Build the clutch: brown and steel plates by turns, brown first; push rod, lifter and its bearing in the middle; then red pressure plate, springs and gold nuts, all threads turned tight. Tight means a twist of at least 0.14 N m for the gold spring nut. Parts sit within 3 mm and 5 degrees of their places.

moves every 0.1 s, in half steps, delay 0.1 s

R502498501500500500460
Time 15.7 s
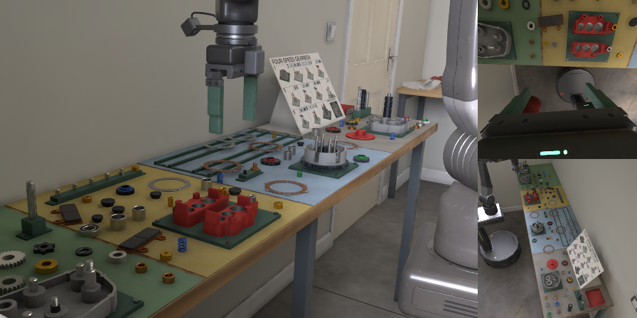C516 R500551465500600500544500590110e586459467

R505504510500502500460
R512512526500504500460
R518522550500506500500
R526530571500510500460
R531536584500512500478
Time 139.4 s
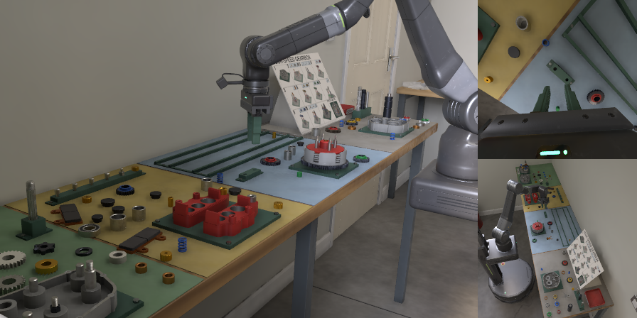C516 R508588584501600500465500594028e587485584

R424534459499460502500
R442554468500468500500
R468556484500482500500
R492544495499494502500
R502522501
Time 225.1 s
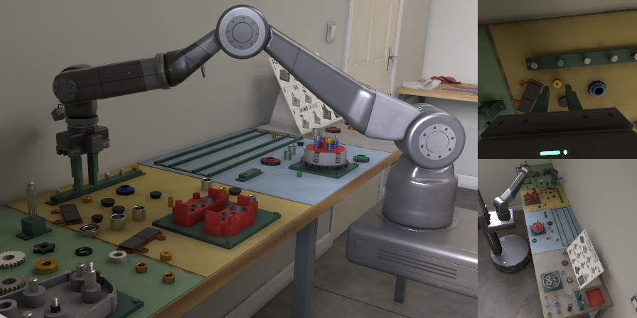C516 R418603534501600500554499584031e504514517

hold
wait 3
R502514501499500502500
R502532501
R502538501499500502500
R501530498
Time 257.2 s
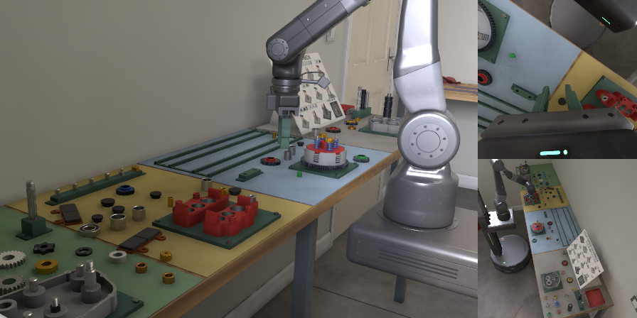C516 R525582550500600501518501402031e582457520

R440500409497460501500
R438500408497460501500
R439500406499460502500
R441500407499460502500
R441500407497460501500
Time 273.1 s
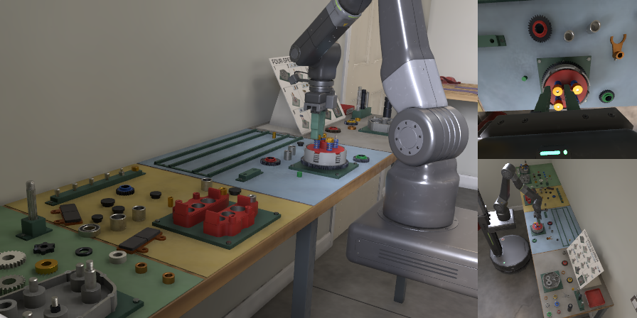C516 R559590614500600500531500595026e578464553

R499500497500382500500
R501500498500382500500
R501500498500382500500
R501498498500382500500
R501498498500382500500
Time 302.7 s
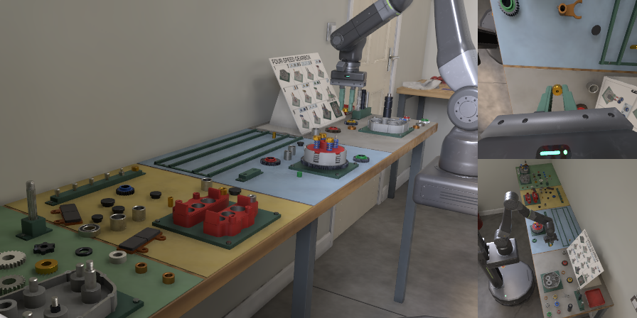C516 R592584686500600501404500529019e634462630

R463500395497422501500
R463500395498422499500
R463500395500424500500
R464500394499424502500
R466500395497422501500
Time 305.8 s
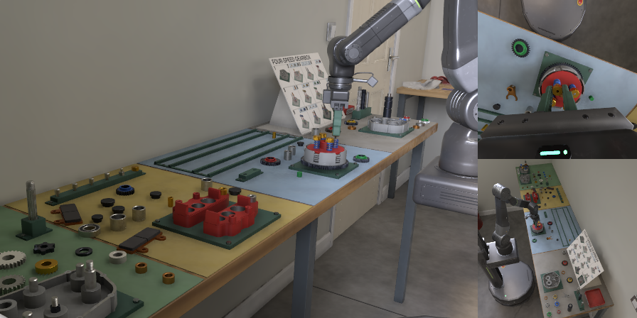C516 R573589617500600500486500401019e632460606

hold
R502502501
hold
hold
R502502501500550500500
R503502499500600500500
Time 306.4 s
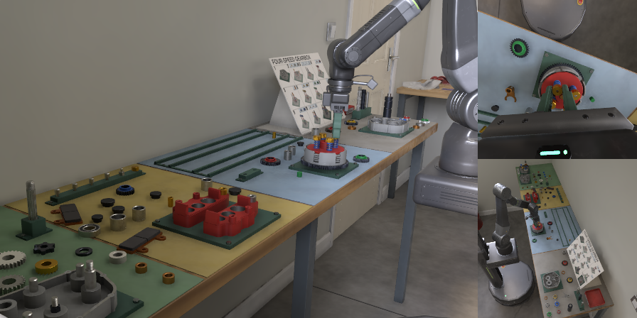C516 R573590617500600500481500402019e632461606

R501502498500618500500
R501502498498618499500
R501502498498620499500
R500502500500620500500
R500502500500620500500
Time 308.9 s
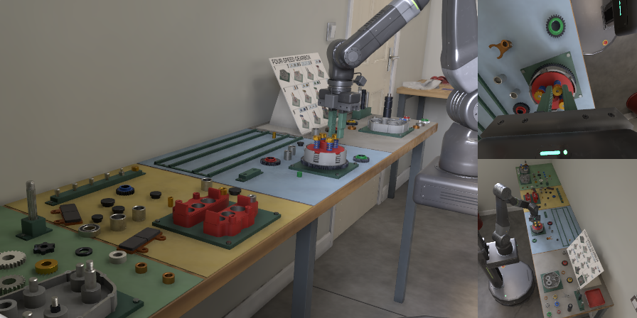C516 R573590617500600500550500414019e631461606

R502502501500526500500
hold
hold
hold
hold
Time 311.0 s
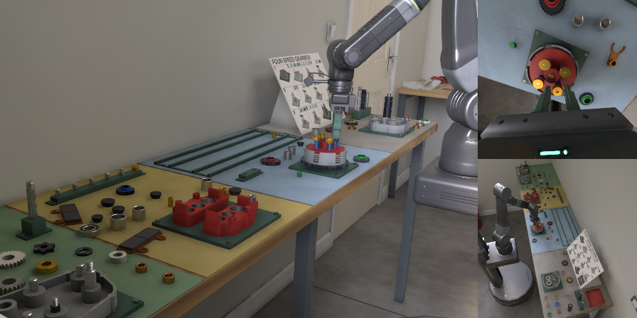C516 R572590617500600500489500599026e631461606

R502498501500382500500
R503500499500382500500
R500500500500382500500
R500498500500382500500
R502498501500382500500
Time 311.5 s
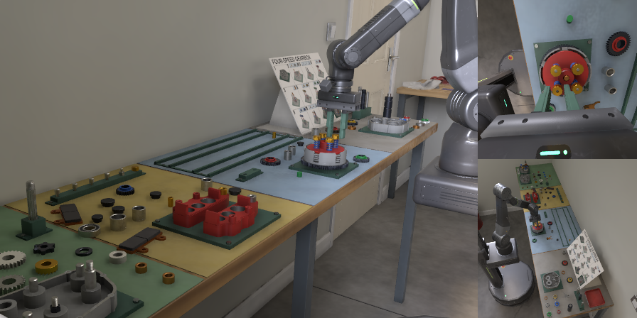C516 R572590617500600500405500533026e631461606

R502500501499382502500
R502500501499382502500
R502498501502382501500
R502498501502382501500
R501500498500382500500
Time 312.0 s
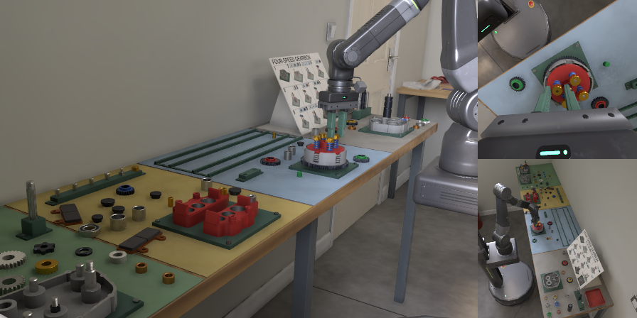C516 R572590617500600500438500422026e631461606

R500500500500390500474
R502500501500432500500
R502498501500476500500
hold
R502498501500508500500
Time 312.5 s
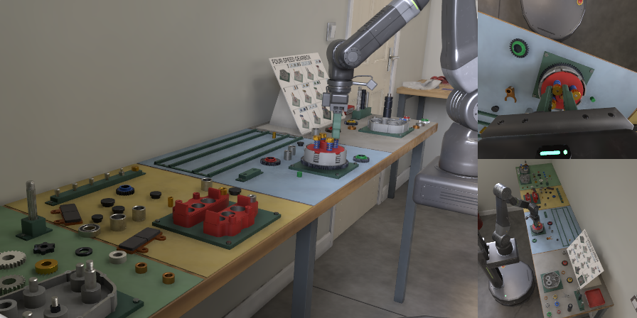C516 R572590617500600500486500401019e631461606

R502498501500550500500
R502498501500594500500
R502498501500614500500
R503498499500618500500
R501498498500620500500
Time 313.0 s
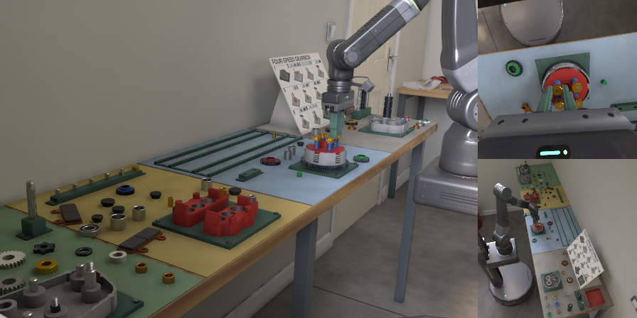C516 R572590617500600500425500433019e631461606

R501498498500618500500
R501498498500618500500
R500498500500618500500
R500498500500618500500
R500498500500618500500
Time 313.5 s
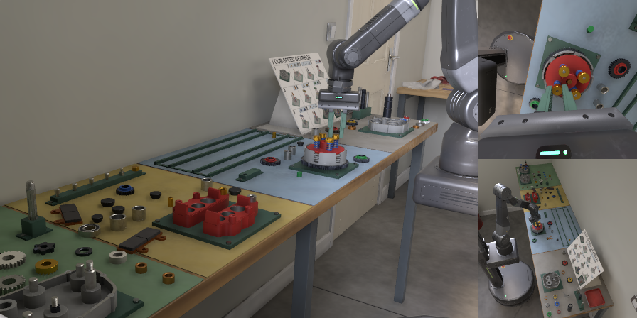C516 R573590617500600500408500538019e631461606

R500498500500618500500
R500498500500618500500
R500498500500618500500
R500498500500618500500
R500498500499618502500
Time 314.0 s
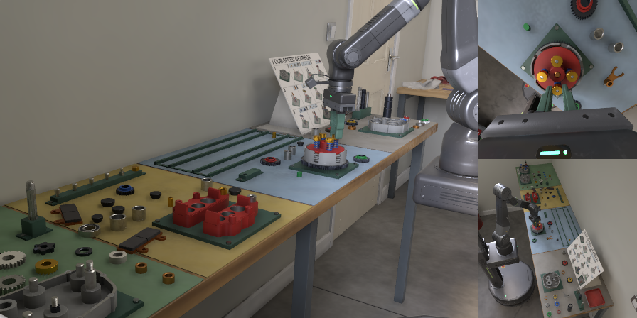C516 R573590617500600500494500600019e631461606

R500498500499620502500
R500498500500620500500
R500498500500618500500
R499498502500618500500
R499498502500618500500
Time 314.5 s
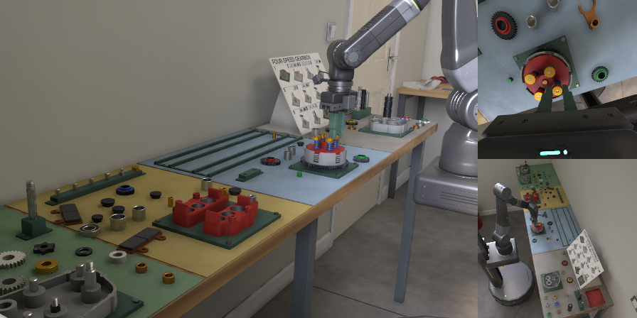C516 R573590617500600500587500549019e631461606

R499498502500618500500
R501498503500618500500
R502498501500618500500
R502498501500618500500
R502498501500618500500
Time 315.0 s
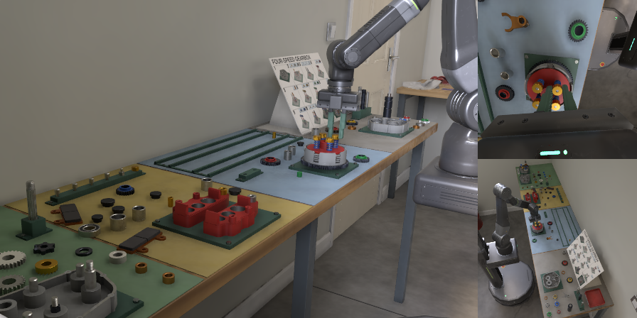C516 R572590617500600500575500434019e631461606

R502498501500610500510
R502498501500570500507
hold
hold
R502500501500500500500
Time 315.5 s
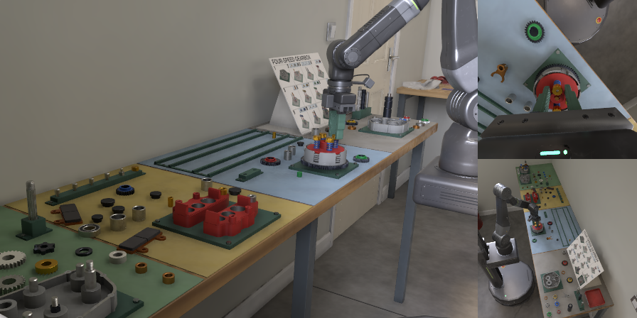C516 R572590617500600500531500405026e631461606

hold
hold
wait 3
R502498501500450500500
R502498501500400500500
R500500500500384500500
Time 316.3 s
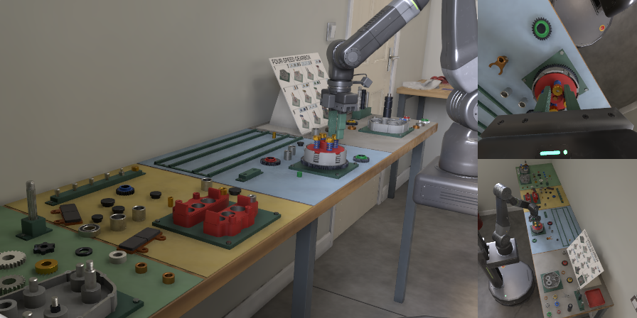C516 R572590617500600500563500423026e631461606

R501500498500382500500
R503500499500382500500
R502498501499382502500
R502498501500382500500
R502498501500382500500
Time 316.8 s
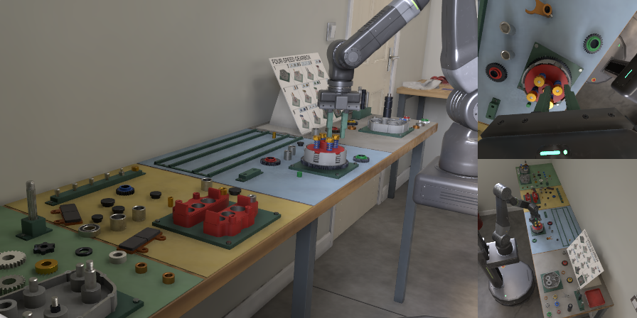C516 R572590617500600500597500523026e631461606

R500500500500382500500
R502500501500382500500
R502500501500380500500
R502498501500382500500
R502498501500382500500
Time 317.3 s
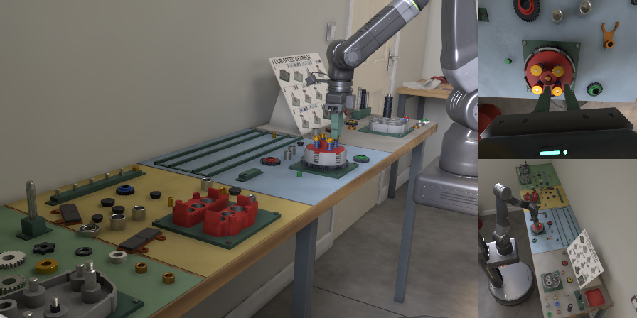C516 R572590617500600500522500598026e631461606

R502500501500382500500
R500500500500382500500
R500500500500382500500
R503498499499382502500
R503498499499382502500
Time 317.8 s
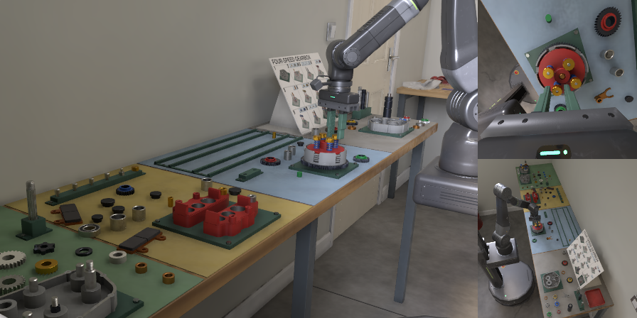C516 R572590617500600499422500562026e631461606

R502498501502382501500
R502500501502382501500
R502500501500382500500
R502500501500382500500
R500500500500382500500
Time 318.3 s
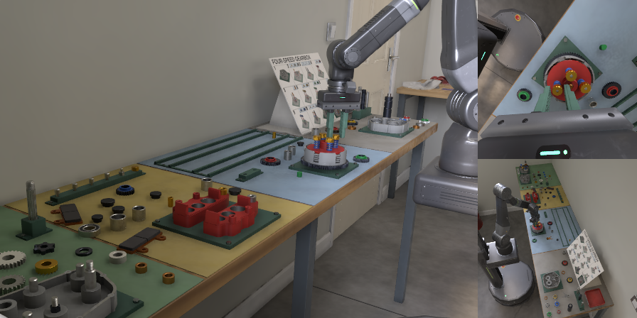C516 R572590617500600500410500457026e631461606

R500498500500380500500
R502498501499380502500
R502500501499390502474
R502500501500432500500
R502498501500476500500
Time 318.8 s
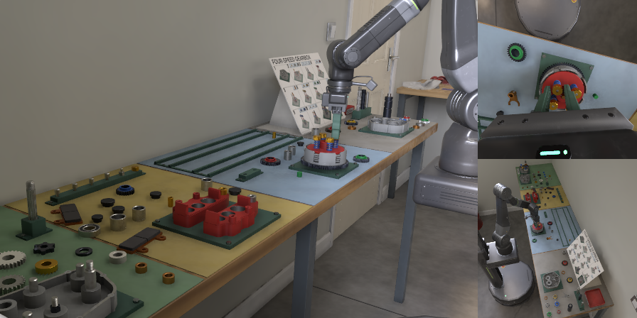C516 R572590617500600500486500401025e631461606

hold
hold
hold
R502500501500508500500
R502500501500550500500
R502500501500594500500
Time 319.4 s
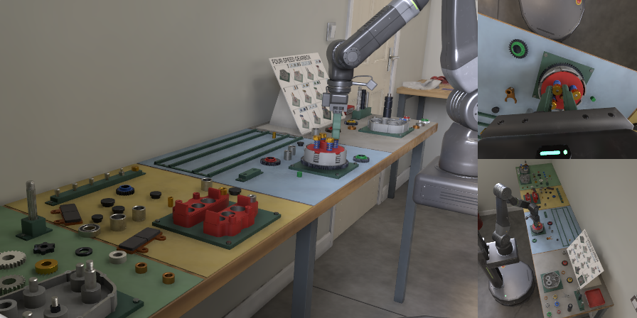C516 R572590617500600500470499404019e631461606

R503500499500614500500
R503500499500618500500
R503500499500618500500
R501500498500618500500
R501500498498618499500
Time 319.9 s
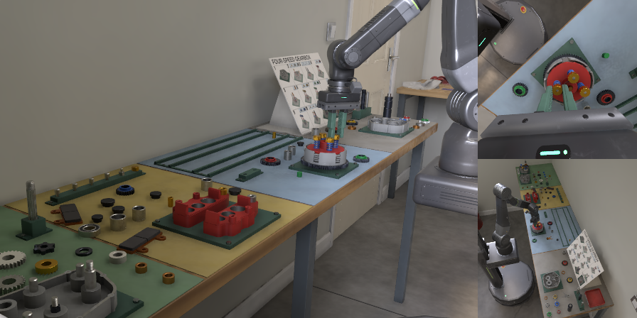C516 R572590617499600500401499483019e631461606

R501500498498618499500
R500500500498620499500
R500500500500620500500
R500500500500618500500
R500500500500618500500
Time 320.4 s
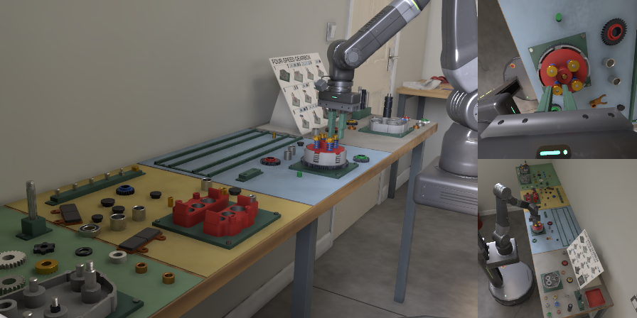C516 R573590617500600500442500581019e631461606

R500500500498618499500
R500500500498618499500
R500500500500618500500
R500500500500618500500
R499500502500618500500
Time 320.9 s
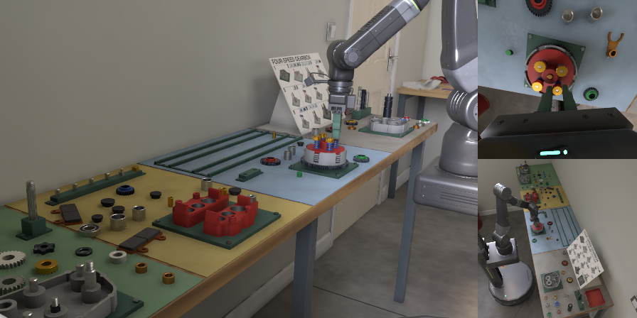C516 R573590617500600500548500588019e631461606

R499500502500618500500
R499500502500618500500
R499500502500618500500
R499500502500618500500
R501500503500618500500
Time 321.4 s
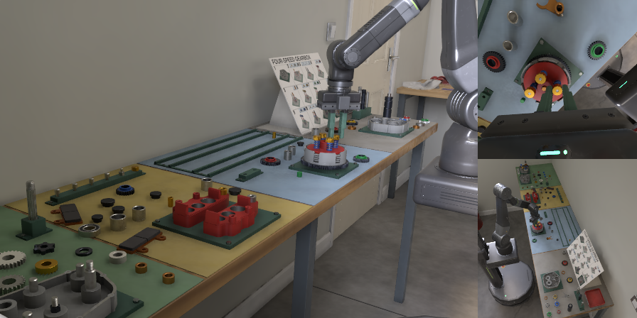C516 R573590617500600499600500495019e631461606

R501500503500618500500
R502500501500618500500
R502500501500618500500
R502500501500610500510
R502500501500570500507
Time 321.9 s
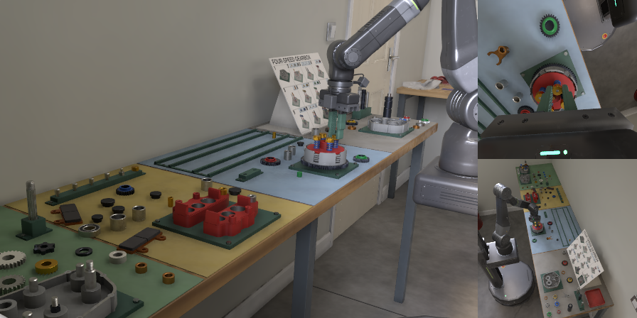C516 R572591617499600500536500407019e631461606

hold
hold
R502498501500500500500
hold
hold
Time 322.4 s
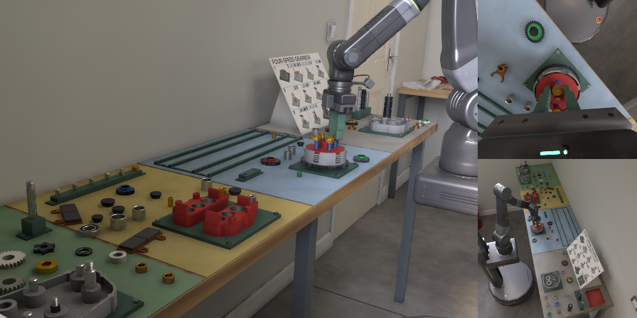C516 R572590617500600500531500405026e631461606

hold
R502500501500450500500
R502500501500400500500
R500500500500384500500
R500500500500384500500
R503500499500382500500
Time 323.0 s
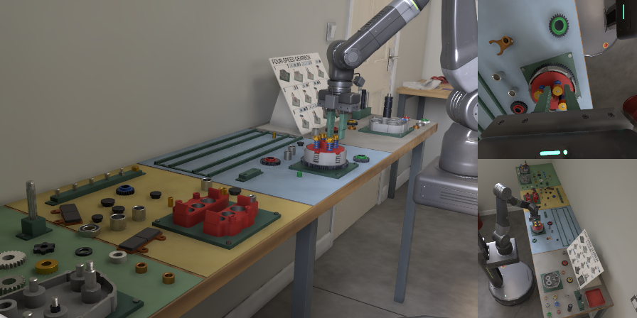C516 R572591617500600500585500447026e631461606

R503498499500382500500
R502498501500384500500
R502498501500384500500
R502500501500382500500
R502500501500382500500
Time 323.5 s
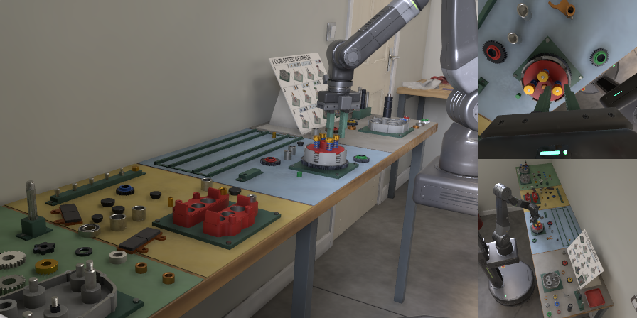C516 R572590617500600500585500553026e631461606

R502500501500382500500
R500498500500382500500
R500498500499382502500
R502500501499384502500
R502500501500384500500
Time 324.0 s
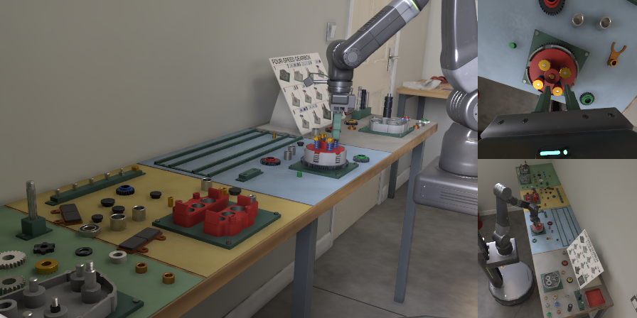C516 R572590617500600499479501598026e631461606

R502500501502382501500
R502498501502382501500
R503498499500382500500
R501500498500382500500
R502500501500382500500
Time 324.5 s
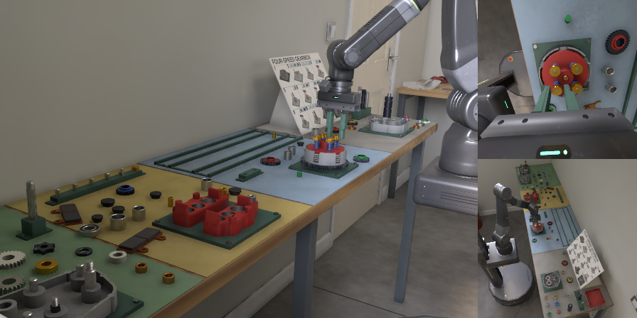C516 R572590617500600500406500535026e631461606

R502498501500384500500
R502498501500384500500
R500500500499382502500
R500500500499382502500
R502500501502382501500
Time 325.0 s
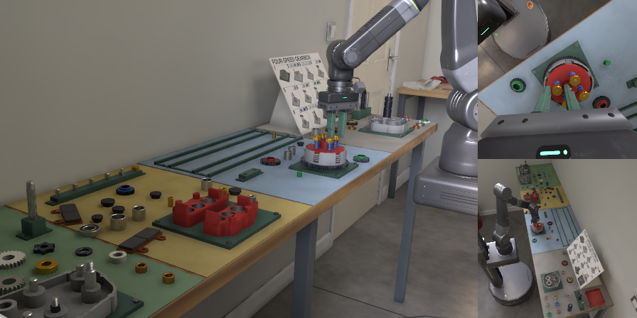C516 R572591617500600499427500432026e631461606

R502498501502390501474
R502498501500432500500
hold
hold
R503500499500500500500
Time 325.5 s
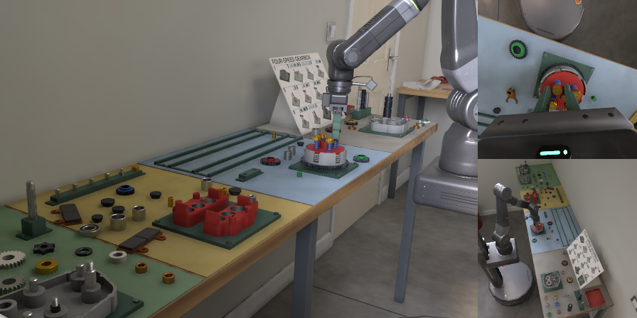C516 R572590617500600500482500402019e631461606

hold
R503500499500508500500
R502500501500550500500
R502500501500594500500
R503500499500614500500
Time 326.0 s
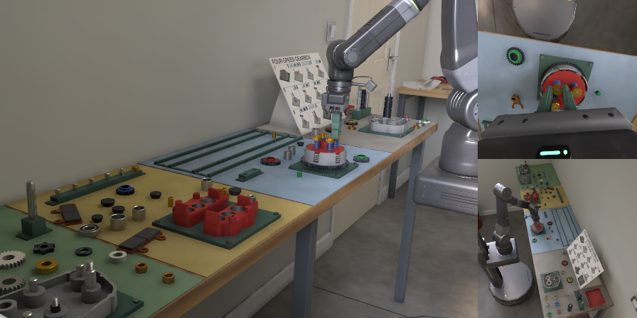C516 R572590617500600500439500421019e631461606

R503500499500616500500
R501500498500616500500
R501500498500618500500
R501500498500618500500
R501500498500618500500
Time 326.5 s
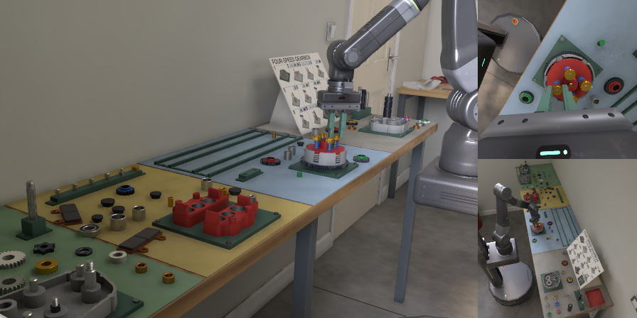C516 R573590617500600500400500508019e631461606

R500500500500618500500
R500500500500618500500
R500500500500616500500
R500500500499616502500
R500500500499618502500
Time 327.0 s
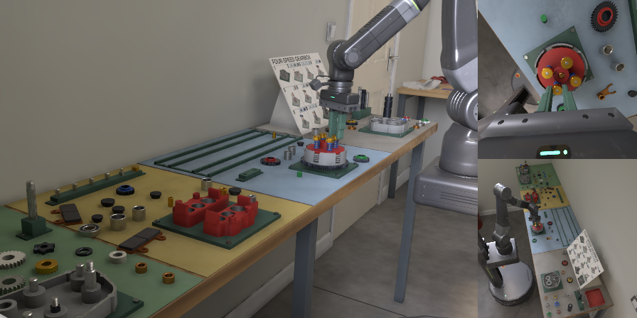C516 R573591617500600500474500596019e631461606

R500500500498618499500
R500500500498618499500
R500500500500618500500
R499500502500618500500
R499500502500618500500
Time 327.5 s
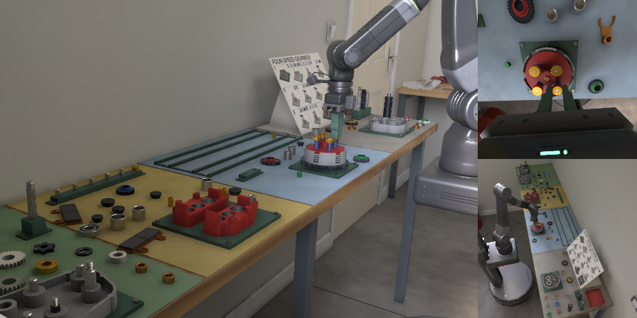C516 R573591617500600500567500574019e631461606

R499500502500616500500
R499500502502616501500
R499500502502618501500
R501500503500618500500
R501500503500618500500
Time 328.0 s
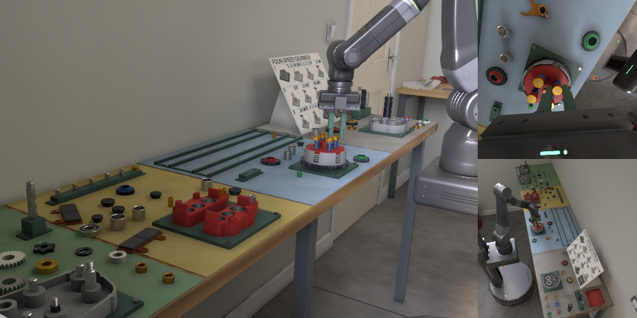C516 R572591617500600500596500473019e631461606

R502500501500618500500
R502500501500618500500
R502500501500608500510
R502500501500568500507
hold
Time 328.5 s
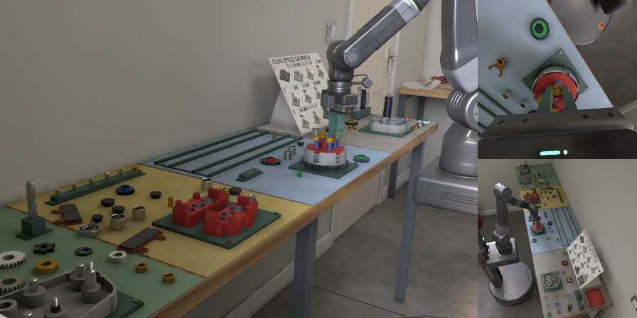C516 R572591617500600500533500406019e631461606

R502500501500504500500
hold
hold
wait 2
R502492501500482500500
R502484501500458500500
